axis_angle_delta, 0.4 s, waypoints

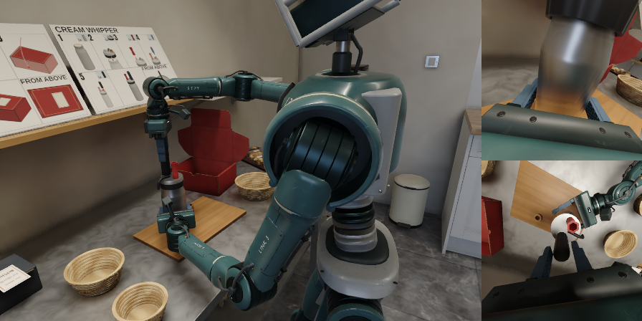R 542 -117 273, 0 0 -100, -32 95 0, 38. L 528 -123 82, 52 -85 -10, -85 -52 1, 77. Base. Camera 25 696 598, 29 -89 -35, -95 -30 -3

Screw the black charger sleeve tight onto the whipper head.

right position: 0.0 0.0 0.0; rotation: -0.01 0.01 1.00 18.4; gripper: 1.6
left position: 0.0 0.0 0.2; rotation: -0.91 0.14 0.39 0.3; gripper: 6.4
base: 0.0 0.0 0.0
